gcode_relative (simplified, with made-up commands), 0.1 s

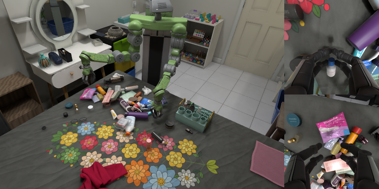R 390 -564 195, 0 0 -100, -94 33 0, 47, tips 19 -32 146, 18 31 146, -18 32 147, -18 -32 146. L 604 73 67, 0 0 -100, -68 -73 0, 0, tips 18 7 145, 18 -7 145, -18 -15 147, -18 15 147. Base. Camera 1723 72 1163, -78 -9 -62, -13 99 3

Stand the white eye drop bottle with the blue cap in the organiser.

T2 G91 G1 X0.2 Y0.0 Z0.9
T2 M100 (thumb) 0.0 -14.0 -8.0
T2 M100 (index) 0.0 17.9 -12.9
T2 M100 (middle) 0.0 19.0 -12.0
T2 M100 (ring) 0.0 -18.0 -12.0
